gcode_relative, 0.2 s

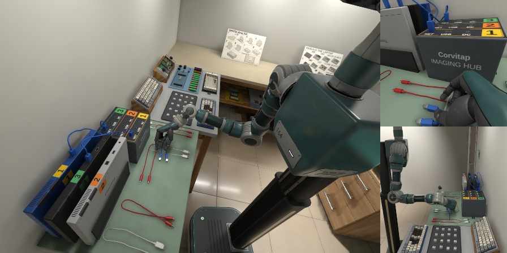R 446 -225 43, 7 67 -74, 99 -11 0, 9, tips 15 30 125, 15 64 125, 6 43 74, -10 40 66, -21 39 59. Base. Camera 440 329 716, -14 -72 -68, -99 4 16

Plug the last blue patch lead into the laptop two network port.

G91 G1 X1.2 Y10.7 Z-9.6 A-1.2 B0.7 C-0.5 S8.9
